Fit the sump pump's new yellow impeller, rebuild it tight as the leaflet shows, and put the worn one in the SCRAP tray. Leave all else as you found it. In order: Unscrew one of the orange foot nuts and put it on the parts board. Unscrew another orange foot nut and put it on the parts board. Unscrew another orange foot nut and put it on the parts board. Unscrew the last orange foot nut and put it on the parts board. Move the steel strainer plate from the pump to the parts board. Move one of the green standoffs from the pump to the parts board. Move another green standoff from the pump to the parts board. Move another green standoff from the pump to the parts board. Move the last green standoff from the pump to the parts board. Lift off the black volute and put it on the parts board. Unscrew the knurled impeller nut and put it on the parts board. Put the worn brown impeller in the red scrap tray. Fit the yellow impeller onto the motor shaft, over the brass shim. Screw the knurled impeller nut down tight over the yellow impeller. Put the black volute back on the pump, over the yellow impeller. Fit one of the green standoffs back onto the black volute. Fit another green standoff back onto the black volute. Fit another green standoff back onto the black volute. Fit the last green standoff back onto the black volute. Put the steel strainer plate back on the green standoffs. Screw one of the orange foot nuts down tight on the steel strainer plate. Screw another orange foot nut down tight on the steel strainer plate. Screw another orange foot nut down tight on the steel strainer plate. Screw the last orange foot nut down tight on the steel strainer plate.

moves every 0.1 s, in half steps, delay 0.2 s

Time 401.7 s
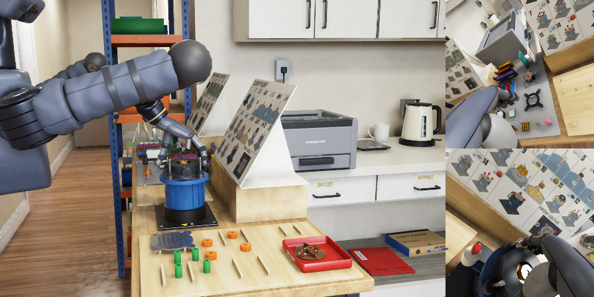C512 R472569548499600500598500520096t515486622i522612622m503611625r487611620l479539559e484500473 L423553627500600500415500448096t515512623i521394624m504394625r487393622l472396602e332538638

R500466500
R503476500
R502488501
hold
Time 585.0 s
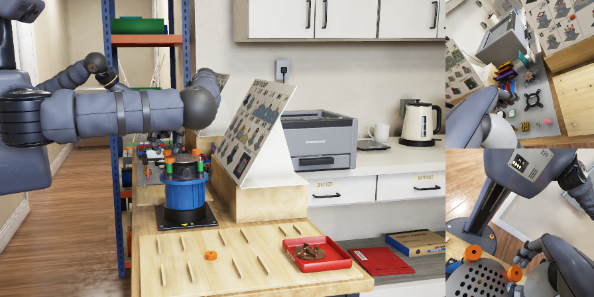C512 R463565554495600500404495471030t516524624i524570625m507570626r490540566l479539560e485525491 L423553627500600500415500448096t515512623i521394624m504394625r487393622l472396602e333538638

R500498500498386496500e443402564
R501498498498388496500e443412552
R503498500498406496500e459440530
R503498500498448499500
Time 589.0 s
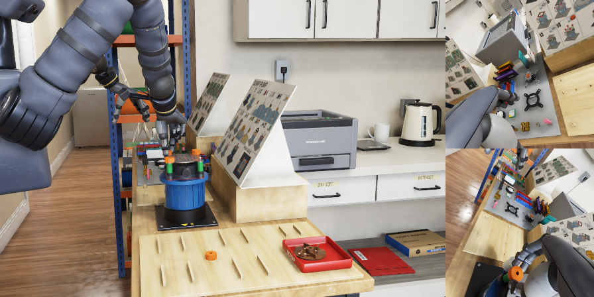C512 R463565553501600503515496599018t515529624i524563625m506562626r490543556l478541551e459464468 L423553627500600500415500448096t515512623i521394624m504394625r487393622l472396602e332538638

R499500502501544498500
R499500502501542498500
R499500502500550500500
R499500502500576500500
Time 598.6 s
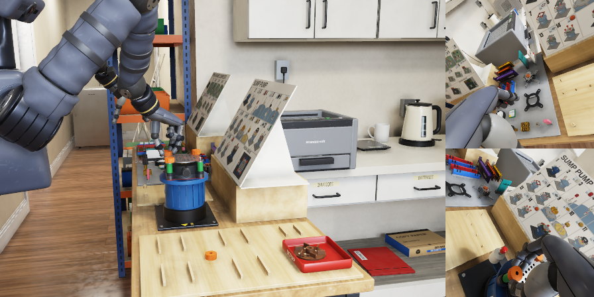C512 R463565554504600502586495551019t514529624i524562625m506563625r490543556l478542551e464472481 L423553627500600500415500448096t515512623i521394624m504394625r487393622l472396602e332538638

R500500500499614502500
R499500502499614502500t503512497
R499500502500612500500
R502500501500602500500e503550549
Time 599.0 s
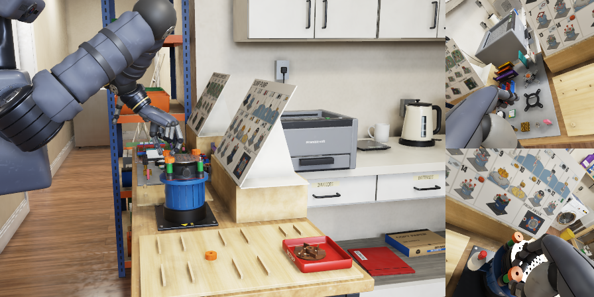C512 R463565554504600500595496469019t514529624i524562625m506562625r490543556l478542551e464482499 L423553627500600500415500448096t515512623i521394624m504394625r487393622l472396602e332538638

R502500501499594502500e517556533
R502500501500576503500e492516525
R500500500502540501500
hold
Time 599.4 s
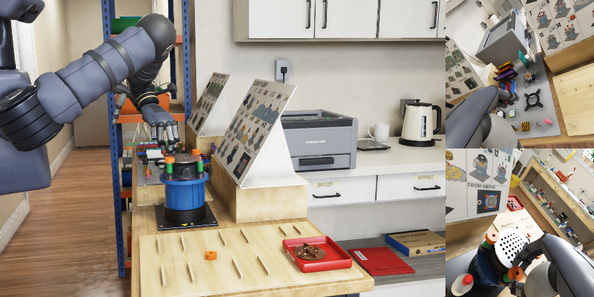C512 R463565554503600496549495413019t514529624i524563625m506563625r490543556l478542551e464489507 L423553627500600500415500448096t515512623i521394624m504394625r487393622l472396602e332538638

hold
R502500501t502507498i499496499m500496498
Rt501504499i500498500m500498499
R500500500499498502500t500501500i500499500m500499500
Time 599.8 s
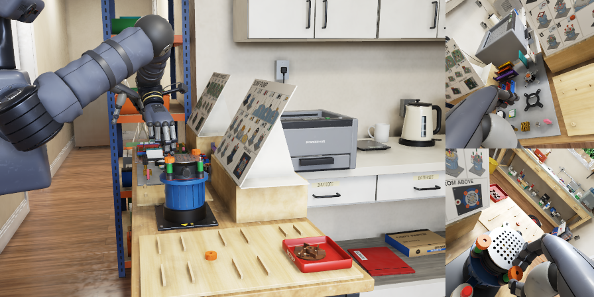C512 R463565554503600497539496408019t515529624i524563625m506563625r490543556l478542551e463489507 L423553627500600500415500448096t515512623i521394624m504394625r487393622l472396602e332538638

R500500500499488502500t500499500i500501500m500501500e508508496
R500500500500468500500t500498500i500503500m500502500e519514490
R501500498500444500500t500496500i500504500m500504500e525512479
R501500498500416500500
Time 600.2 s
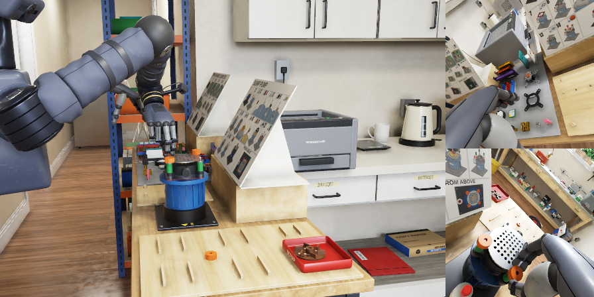C512 R463565554502600496546496411021t515528624i524565625m506564626r490543556l478542551e465490506 L423553627500600500415500448096t515512623i521394624m504394625r487393622l472396602e332538638

R498500499500396500500t500498500i500502500m500504500r500499502l500499501
R498498499500390500500i500501500r500499504l501498503
R498498499500388500500i500501500l501498505
R500500497500388500500r500499506l500499503e535492412
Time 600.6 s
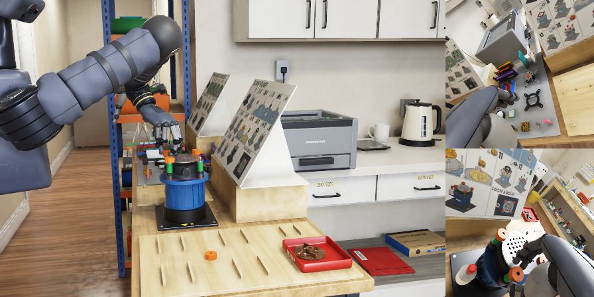C512 R463565554504600498591496459029t515525624i524568625m506569626r490542557l478541552e471488496 L423553627500600500415500448096t515512623i521394624m504394625r487393622l472396602e332538638

R501500498500388500500
R501500498500388500500r500499505l500500502e540516387
R500500497500392500500r500500502
R500498497500398500500r500500502e530534394
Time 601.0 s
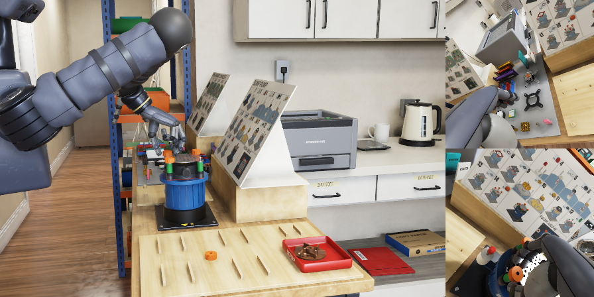C512 R463565554504600501590496543030t515524624i524569625m506570626r490541563l478539556e479489475 L423553627500600500415500448096t515512623i521394624m504394625r487393622l472396602e332538638

R501500498502406501500l501500502
R503500500502418501500
R504500501500430503500e506522458
R504500501500436503500l500500501
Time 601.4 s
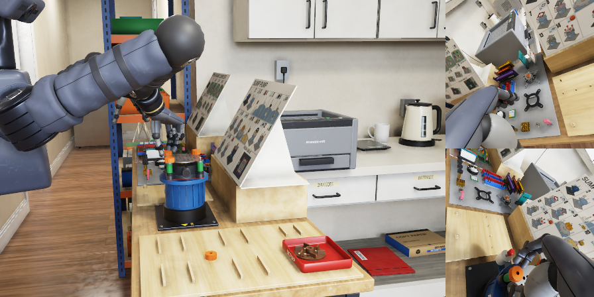C512 R462565553503600503537496593030t515524624i524569625m506570626r490540566l479539558e483496456 L423553627500600500415500448096t515512623i521394624m504394625r487393622l472396602e332538638

R503500503500438500500
R502500501500436500500e521564494
R503500500500436500500e527594502
R503502500500434500500e525604514
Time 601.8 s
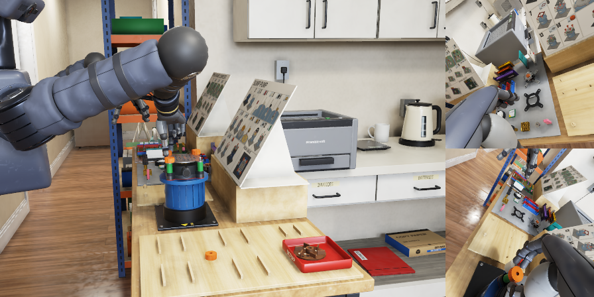C512 R463565554500600504482497598030t515524624i524569625m506570626r490540566l479539559e486504452 L423553627500600500415500448096t515512623i521394624m504394625r487393622l472396602e332538638

R503502500499422502500e517590538
R500500500499410502500
R499500502500398500500
R499500502498390499500e495520598
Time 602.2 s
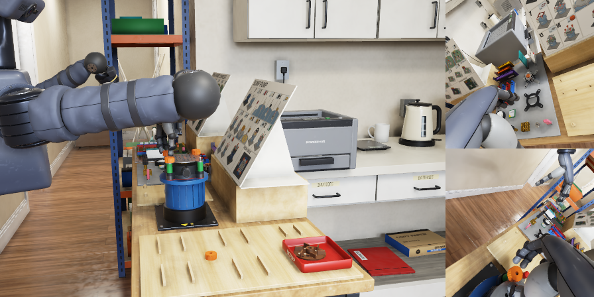C512 R463565553498600503437497578030t515524624i524569625m506570626r490540566l479539559e490523459 L423553627500600500415500448096t515512623i521394624m504394625r487393622l472396602e333538638

R500500503498388499500
R500500503498388499500e478502612
R499502502498386499500
R499500502498386496500e463460600
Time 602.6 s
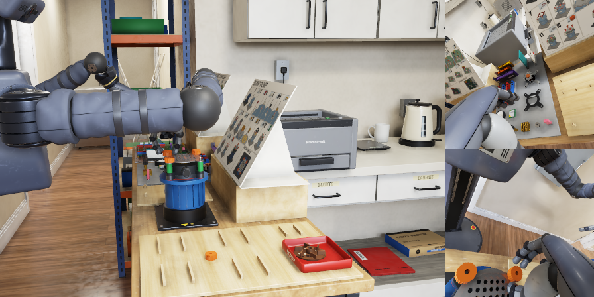C512 R463565554496600501400496507030t515524624i524569625m506570626r490540566l479539559e488527481 L423553627500600500415500448096t515512623i521394624m504394625r487393622l472396602e332538638

R499500502498386496500e454414585
R500500500498386496500e448404577
R500498500498388496500e444408563
R501498498498388496500e446418548
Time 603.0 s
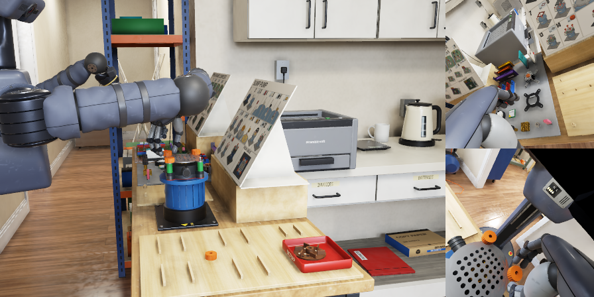C512 R463565554497600498430496429030t515525624i524569625m506570626r490540566l479539559e479514500 L423553627500600500415500448096t515512623i521394624m504394625r487393622l472396602e332538638

R501498498497416497500e462446526
R501498498498462499500
hold
hold
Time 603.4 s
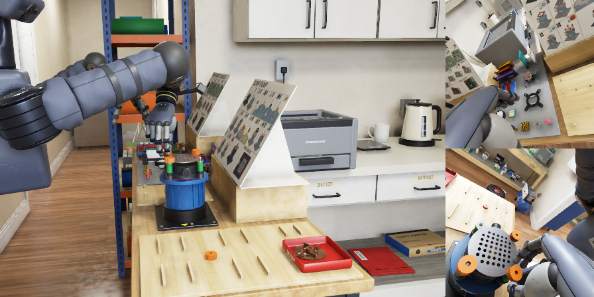C512 R462565554500600496491496400030t515525624i524569625m506570626r490540566l479539559e472502506 L423553627500600500415500448096t515512623i521394624m504394625r487393622l472396602e332538638

Ri500499500m501498500
Rt500504501i500495500m501494500
R500500500500502500500
R502500501500504500500t500505500i500495500m500494500
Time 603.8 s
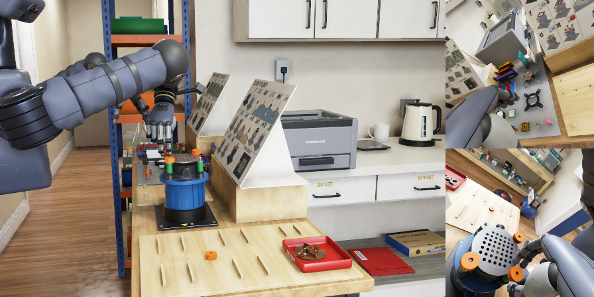C512 R463565554500600496492496400029t515525624i524568625m506568626r490540566l479539559e472502506 L423553627500600500415500448096t515512623i521394624m504394625r487393622l472396602e332538638

R502500501500510500500t500506500i500494500m500494500
R500500500500526500500t500502499i499499500m500498499
R500500500501546498500t501506498i499498499m499496498r500500499e509506489
R500502500503574500500t502511497i499496498m499494497r500500497l500500498e517506480
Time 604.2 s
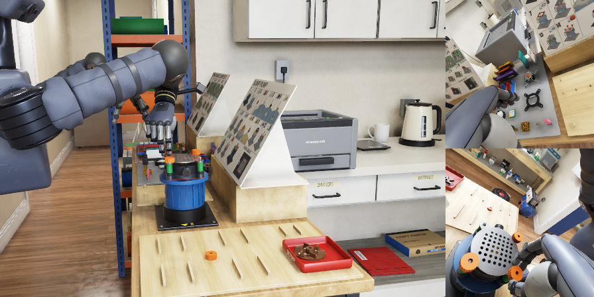C512 R463564554500600496486496401020t514528625i525563626m507563627r490540566l479539559e472503506 L423553627500600500415500448096t515512623i521394624m504394625r487393622l472396602e332538638

R501500498502598501500t501510498m499495498l501500497
R501500498502606501500t501508498m500495498r500500497e534504448
R501500498502608501500r500500497l501501498e541510430
R500500500500608500500t501509498r500500497l500500498e547526414
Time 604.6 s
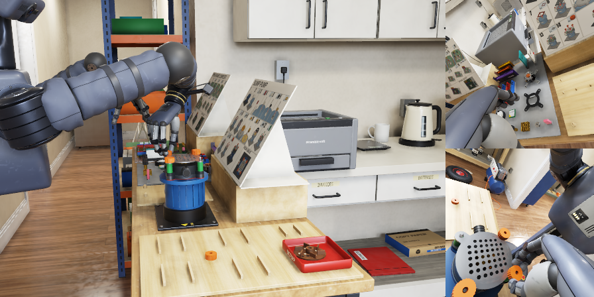C512 R463565554498600497432497427019t515529624i524563625m506563626r490540563l479539557e477504498 L423553627500600500415500448096t515512623i521394624m504394625r487393622l472396602e332538638

R500500500502608501500t501510498i499495499m500494498r500500497l500500498e548540397
R501498498502610501500t501509498m500495498r500500497l500500498
R500498497502610501500i499496499l500501498
R498500499503608500500i499495499r500501498l500501498e506470397
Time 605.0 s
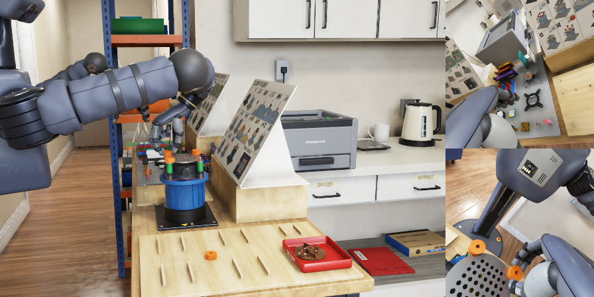C512 R463565554497600500400497501019t515529625i524563625m507563626r490540560l479540554e486510477 L423553627500600500415500448096t515512623i521394624m504394625r487393622l472396602e332538638

R498500499501606498500t501510497i499495498r500501498l500501498
R498500499502602501500t501512497m499494498e479434429
R500500500502596501500t501513496i499494498r499501499l500501499
R499498502503578500500i499495499
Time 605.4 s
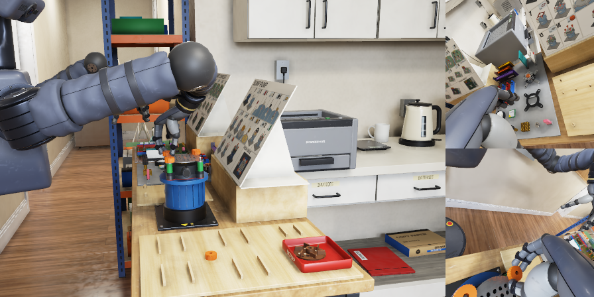C512 R463565554498600502432497574019t514529624i524563625m507563625r490541557l478541552e485500458 L423553627500600500415500448096t515512623i521394624m504394625r487393622l472396602e332538638

R499498502503554500500r500501499e452412507
R499498502500540500500t502511497r500502499
R499500502500538500500t503512497
R499500502500538500500i499496499
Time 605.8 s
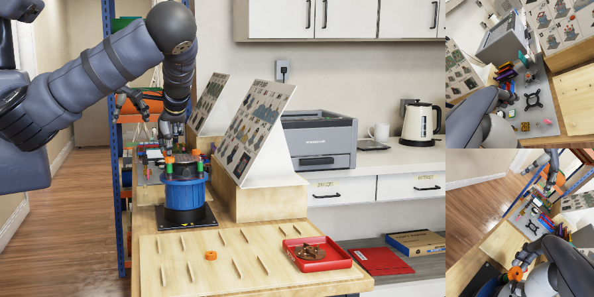C512 R463565553499600504478496597018t513529624i524562625m506563626r490542556l478542551e475481458 L423553627500600500415500448096t515512623i521394624m504394625r487393622l472396602e332538638

R502498501498536499500t504512497e420422551
R502498501498530499500t504513497i499495499e441450539
R500500500500524500500m500494497e468474520
R500500500500522500500e481486513
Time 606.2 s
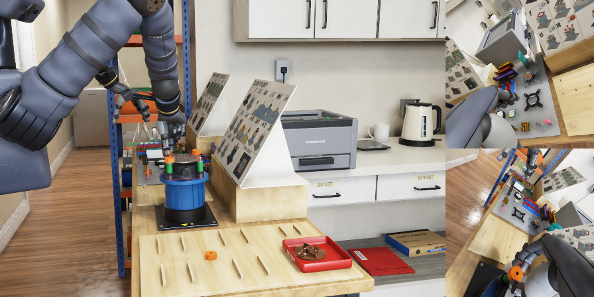C512 R463565554501600504505496600019t513529624i524562625m506563626r490543556l478542551e460466467 L423553627500600500415500448096t515512623i521394624m504394625r487393622l472396602e332538638

R500500500500522500500e488492508
R500500500500522500500
R502498501500522500500
R502498501502520501500t507513497i498495498m500493497
